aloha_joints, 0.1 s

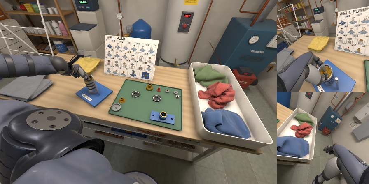R joints -21 123 22 116 89 -47 49, 517 -325 274, 0 0 -100, 100 0 0, 96, tips 15 -12 123, 21 106 124, 4 106 125, -13 107 122, -28 104 102. L joints 51 120 -77 118 52 -36 103, 354 611 153, 34 -15 -93, -40 -92 0, 10, tips 16 -30 124, 16 -64 125, 7 -45 64, -10 -42 56, -22 -41 51. Torso joints 714. Base. Head 36 47. Camera 115 47 585, 55 40 -73, 59 -81 0
[0.896, 2.090, -1.351, 2.053, 0.908, -0.632, 1.803, 0.10, 0.016, -0.030, 0.124, 0.016, -0.064, 0.125, 0.007, -0.045, 0.064, -0.010, -0.042, 0.056, -0.022, -0.041, 0.051, -0.367, 2.147, 0.380, 2.026, 1.552, -0.813, 0.857, 1.00, 0.015, -0.012, 0.123, 0.021, 0.106, 0.124, 0.004, 0.106, 0.125, -0.013, 0.107, 0.122, -0.028, 0.104, 0.102, 0.714, 0.000, 0.000, 0.000, 0.627, 0.822]

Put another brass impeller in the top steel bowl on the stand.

[0.868, 2.137, -1.260, 2.063, 1.030, -0.653, 1.718, 0.19, 0.016, -0.022, 0.124, 0.016, -0.072, 0.125, 0.007, -0.045, 0.065, -0.010, -0.042, 0.058, -0.021, -0.040, 0.052, -0.367, 2.147, 0.379, 2.026, 1.552, -0.813, 0.857, 1.00, 0.015, -0.012, 0.123, 0.021, 0.106, 0.124, 0.004, 0.106, 0.125, -0.013, 0.107, 0.122, -0.028, 0.104, 0.102, 0.715, 0.000, 0.000, 0.000, 0.626, 0.822]
